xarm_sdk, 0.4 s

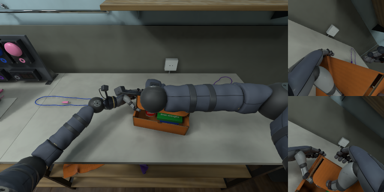R 519 63 166, 29 10 -95, 96 -2 29, 67, tips 15 5 124, 21 87 125, 4 87 125, -12 87 122, -28 89 109. L 563 99 86, -4 -97 -23, -100 2 6, 96, tips 16 21 118, 21 -116 118, 4 -116 120, -13 -118 115, -28 -113 96. Base. Head 10 45. Camera 130 14 563, 69 12 -71, 18 -98 0
right.set_servo_cartesian([518.8, 63.0, 165.7, 162.9, -5.8, 90.9])
right.set_gripper_position(591)
right.move_thumb(15.2, 4.9, 123.6)
right.move_index(21.1, 86.6, 125.2)
right.move_middle(4.0, 86.7, 125.3)
right.move_ring(-12.5, 86.9, 121.9)
right.move_little(-27.9, 89.4, 109.0)
left.set_servo_cartesian([562.7, 99.1, 85.8, 165.2, -75.9, -76.8])
left.set_gripper_position(850)
left.move_thumb(16.4, 20.7, 117.5)
left.move_index(21.1, -115.6, 118.5)
left.move_middle(3.6, -116.4, 120.0)
left.move_ring(-13.0, -117.7, 115.1)
left.move_little(-28.3, -113.4, 95.5)
base.move(0.0, 0.0, 0.0)
head.move(10.2, 45.2)

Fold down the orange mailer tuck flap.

right.set_servo_cartesian([523.8, 62.2, 162.4, 162.0, -5.6, 90.8])
right.set_gripper_position(558)
right.move_thumb(15.4, 8.2, 124.6)
right.move_index(21.0, 86.8, 125.2)
right.move_middle(4.0, 86.8, 125.3)
right.move_ring(-12.5, 87.1, 121.9)
right.move_little(-27.9, 90.1, 109.1)
left.set_servo_cartesian([562.6, 99.3, 85.5, 163.6, -75.5, -75.2])
left.move_thumb(22.4, 22.2, 117.5)
left.move_index(21.0, -115.6, 118.5)
left.move_middle(3.7, -116.0, 120.1)
left.move_ring(-12.1, -114.7, 117.1)
left.move_little(-28.8, -113.4, 95.3)
base.move(-0.1, 0.0, 0.0)
